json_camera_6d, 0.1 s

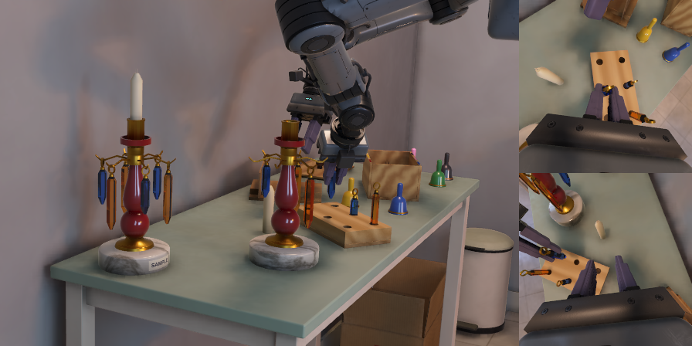R 86 -62 1884, -34 90 -29, -84 -15 52, 36. L 157 8 1780, -14 65 74, 98 1 18, 15. Base. Camera 518, 4 -98 -22
{"right": {"position": [0.086, -0.062, 1.884], "rotation": [-0.421, -0.418, -0.805, -0.841, -0.153, 0.520], "gripper": 0.036}, "left": {"position": [0.157, 0.008, 1.780], "rotation": [-0.113, -0.758, 0.643, 0.983, 0.006, 0.181], "gripper": 0.015}, "base": [0.000, 0.000, 0.000]}

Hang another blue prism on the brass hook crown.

{"right": {"position": [0.086, -0.062, 1.883], "rotation": [-0.421, -0.418, -0.805, -0.840, -0.154, 0.520], "gripper": 0.036}, "left": {"position": [0.164, -0.003, 1.756], "rotation": [-0.242, -0.756, 0.608, 0.941, -0.030, 0.337], "gripper": 0.011}, "base": [0.000, 0.000, 0.000]}
